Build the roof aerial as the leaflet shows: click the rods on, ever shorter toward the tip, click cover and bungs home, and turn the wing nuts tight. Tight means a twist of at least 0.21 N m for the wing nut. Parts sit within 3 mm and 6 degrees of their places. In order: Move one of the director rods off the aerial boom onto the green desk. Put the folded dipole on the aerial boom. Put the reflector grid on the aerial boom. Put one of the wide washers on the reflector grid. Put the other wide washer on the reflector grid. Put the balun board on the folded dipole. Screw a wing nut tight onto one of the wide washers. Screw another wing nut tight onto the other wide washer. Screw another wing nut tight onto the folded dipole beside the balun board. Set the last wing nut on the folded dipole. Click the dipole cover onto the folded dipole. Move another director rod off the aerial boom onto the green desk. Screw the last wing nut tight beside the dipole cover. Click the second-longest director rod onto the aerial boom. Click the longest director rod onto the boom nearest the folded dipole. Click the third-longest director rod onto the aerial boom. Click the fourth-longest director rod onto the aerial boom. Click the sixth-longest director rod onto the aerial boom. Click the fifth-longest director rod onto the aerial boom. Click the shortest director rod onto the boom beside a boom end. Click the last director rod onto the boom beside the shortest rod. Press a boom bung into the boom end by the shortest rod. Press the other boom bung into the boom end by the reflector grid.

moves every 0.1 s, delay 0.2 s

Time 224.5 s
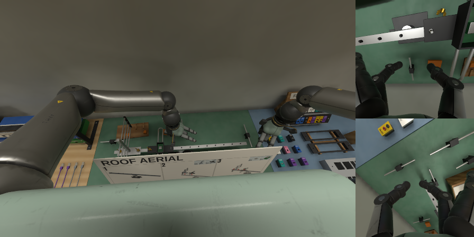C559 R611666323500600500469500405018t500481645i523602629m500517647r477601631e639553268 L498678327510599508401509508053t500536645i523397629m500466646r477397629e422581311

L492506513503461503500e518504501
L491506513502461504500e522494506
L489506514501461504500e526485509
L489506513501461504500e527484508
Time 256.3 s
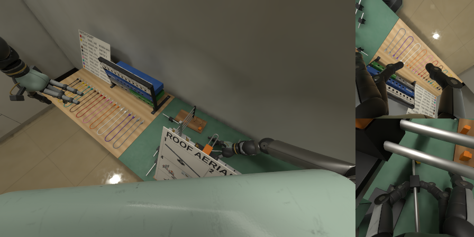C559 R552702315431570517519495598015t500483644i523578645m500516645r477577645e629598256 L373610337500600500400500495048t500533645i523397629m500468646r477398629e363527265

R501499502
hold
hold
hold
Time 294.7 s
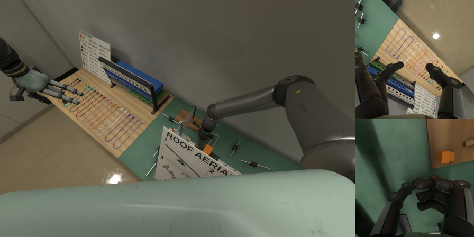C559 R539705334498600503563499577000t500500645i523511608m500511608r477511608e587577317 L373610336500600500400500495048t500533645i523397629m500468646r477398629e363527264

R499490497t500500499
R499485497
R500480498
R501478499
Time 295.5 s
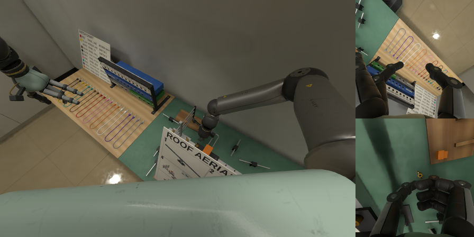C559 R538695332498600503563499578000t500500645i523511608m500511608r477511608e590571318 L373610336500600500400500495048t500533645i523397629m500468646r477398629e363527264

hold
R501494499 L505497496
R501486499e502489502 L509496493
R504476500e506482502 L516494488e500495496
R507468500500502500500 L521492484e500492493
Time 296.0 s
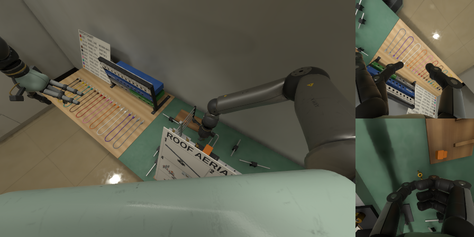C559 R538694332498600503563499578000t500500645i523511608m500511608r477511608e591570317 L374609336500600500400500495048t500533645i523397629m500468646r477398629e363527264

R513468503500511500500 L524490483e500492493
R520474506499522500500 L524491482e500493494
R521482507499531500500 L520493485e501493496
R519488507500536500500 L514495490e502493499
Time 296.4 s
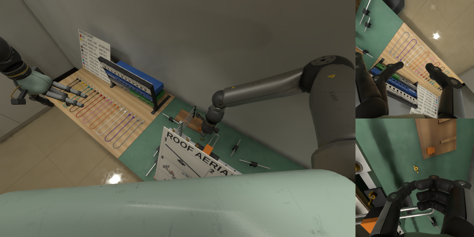C559 R542681334499600503572499570000t500500645i523511608m500511608r477511608e596561317 L382606330500600500400500495048t500533645i523397629m500468646r477398629e362524260

R516493506500538500500 L508497495e501497501
R514495504500538500500 L503498498
R513495504500538500500
R514496504500539500500
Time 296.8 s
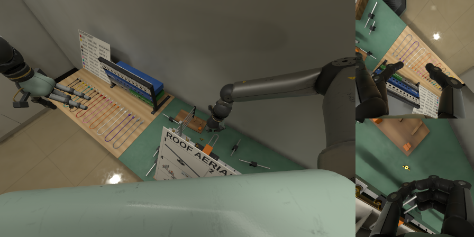C559 R549677337500600503597500524000t500500645i523511608m500511608r477511608e603560313 L387604326500600500400500495048t500533645i523397629m500468646r477398629e362523258

R514497504500539500500
R514497505500539500500
R514497505500538500500
R514497504500538500500e505501496
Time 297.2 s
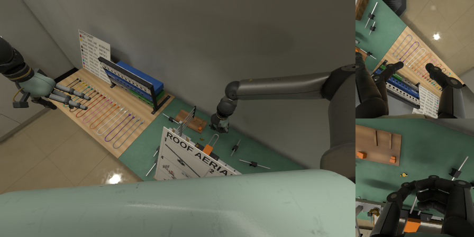C559 R555675339501600503594500466000t500500645i523511608m500511608r477511608e608562310 L387605326500600500400500495048t500533645i523397629m500468646r477398629e362523258

R514497503500538500500
R514497503500539500500
R514497502500538500500
R515497502500538500500
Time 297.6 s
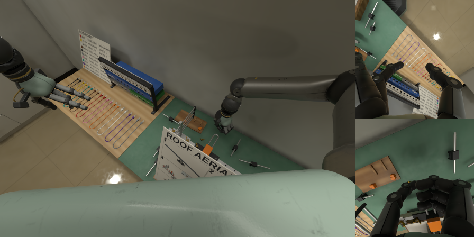C559 R561674341502600502560500420000t500500645i523511608m500511608r477511608e612563307 L387605326500600500400500495048t500533645i523397629m500468646r477398629e362523258

R515497502500539500500
R515497501500539500500
R515497500500539500500e507500494
R515497500500538500500
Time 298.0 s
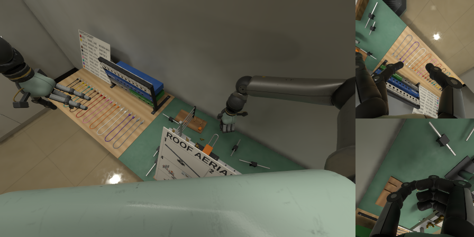C559 R567673342502600500507500400000t500500645i523511608m500511608r477511608e615564303 L387605326500600500400500495048t500533645i523397629m500468646r477398629e362523258

R515496499500538500500
R515497498500539500500
R514497497501538500500
R514497496501538500500
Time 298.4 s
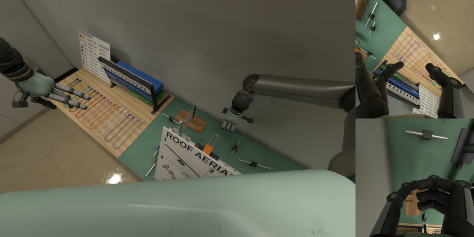C559 R573671342502600499451500413000t500500645i523511608m500511608r477511608e619564300 L387604326500600500400500495048t500533645i523397629m500468646r477398629e362523258

R514497495500539501500
R514497494500539501500e508498491
R514497494500539500500
R513497493500538500500
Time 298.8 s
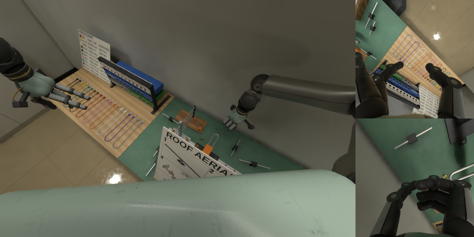C559 R579670341501600499411500454000t500500645i523511608m500511608r477511608e623566295 L387604326500600500400500495048t500533645i523397629m500468646r477398629e362523258

R513497491500538500500
R513497491500538500500
R512497491500539500500
R512497491500539500500
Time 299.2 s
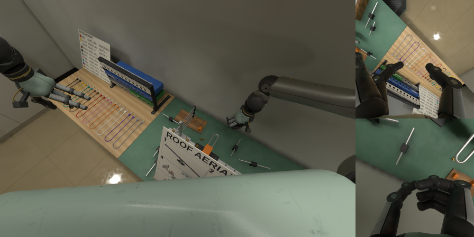C559 R585669338500600499400500509000t500500645i523511608m500511608r477511608e627565290 L387604326500600500400500495048t500533645i523397629m500468646r477398629e362523258

R511497490500538500500
R511497489500538499500e506497491
R511497490500538499500e506496491
R511497490501538500500e507497488
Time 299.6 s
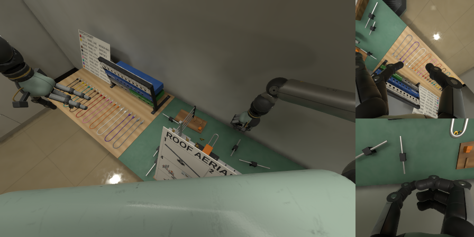C559 R590669334499600499422500563000t500500645i523511608m500511608r477511608e631565284 L387604326500600500400500495048t500533645i523397629m500468646r477398629e362523258

R513497487500538500500
R515496486500536500500
R516497485500530500500
R516496485500524500500
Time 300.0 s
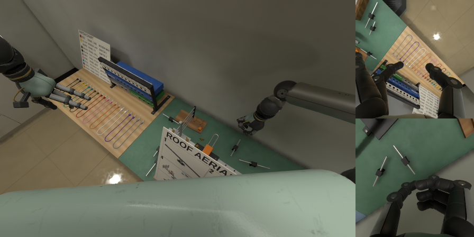C559 R595668330500600500468500595000t500500645i523511608m500511608r477511608e635564278 L387605326500600500400500495048t500533645i523397629m500468646r477398629e362523258

R514496486500515500500
R512497488500508500500
R508498493
hold
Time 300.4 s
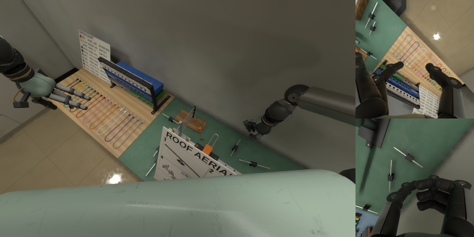C559 R602666324500600500498500600000t500500645i523511608m500511608r477511608e638562271 L387605326500600500400500495048t500533645i523397629m500468646r477398629e361523258

R500499499
hold
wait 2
L501499498
R499499499 L501498498
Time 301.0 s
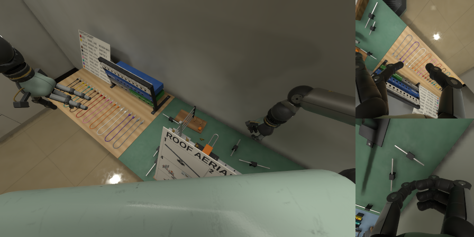C559 R603666323500600500499500600000t500500645i523511608m500511608r477511608e639561268 L387605326500600500400500495048t500533645i523397629m500468646r477398629e362523258

hold
hold
R500499499
hold
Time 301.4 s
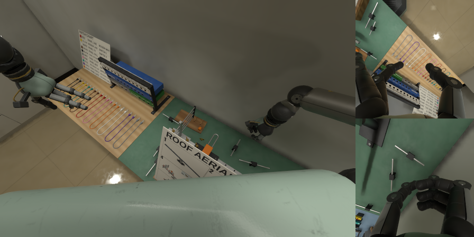C559 R603666323500600500499500600000t500500645i523511608m500511608r477511608e639561269 L387604326500600500400500495048t500533645i523397629m500468646r477398629e362523258

B500500499
B500499493
B500499484
B500498474
L502499499 B500497465
B499496457
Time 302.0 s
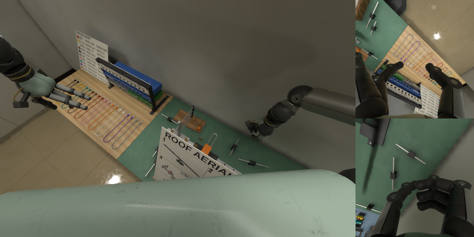C559 R603666323500600500499500600000t500500645i523511608m500511608r477511608e639561269 L387605326500600500400500495048t500533645i523397629m500468646r477398629e362523258

B499495448
B500494441
B500494435
B499494429
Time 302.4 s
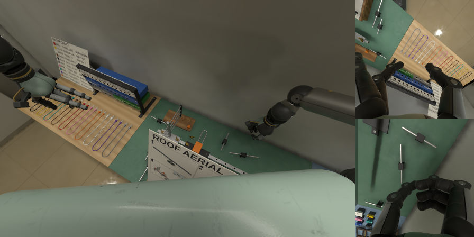C559 R603666323500600500499500600000t500500645i523511608m500511608r477511608e639561268 L387605326500600500400500495048t500533645i523397629m500468646r477398629e362523258

B499494425
R500499498 B499493422
B499493419
B499493418
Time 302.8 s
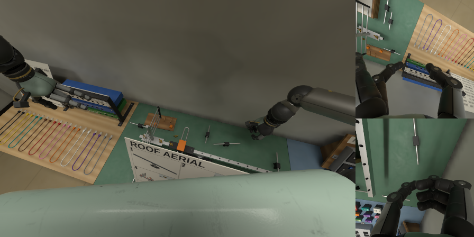C559 R603666323500600500499500600000t500500645i523511608m500511608r477511608e639561268 L387605326500600500400500495048t500533645i523397629m500468646r477398629e362523258

B499493418
B499493421
B499493422
B499493425
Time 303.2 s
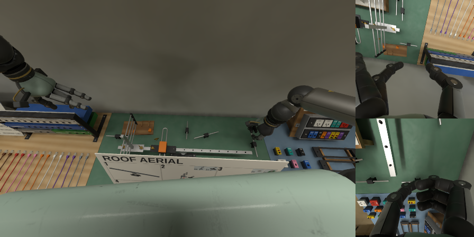C559 R603666323500600500499500600000t500500645i523511608m500511608r477511608e639561268 L387604326500600500400500495048t500533645i523397629m500468646r477398629e361523258

B499494430
B500494436
B500495444
B500496450
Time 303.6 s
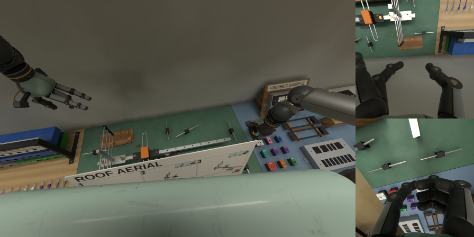C559 R603666323500600500499500600000t500500645i523511608m500511608r477511608e639561268 L387604326500600500400500495048t500533645i523397629m500468646r477398629e361523258

B499497458
B500497468
B500498476
B500499486
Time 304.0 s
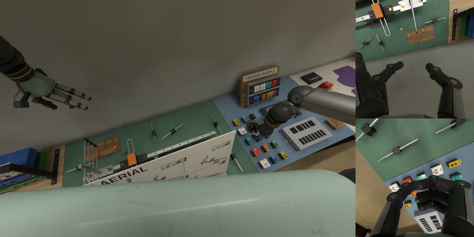C559 R603666323500600500499500600000t500500645i523511608m500511608r477511608e639561268 L387604326500600500400500495048t500533645i523397629m500468646r477398629e361523258

hold
hold
L500506498t500499500 B500500500
L502514498500501500500t500498500m500503500
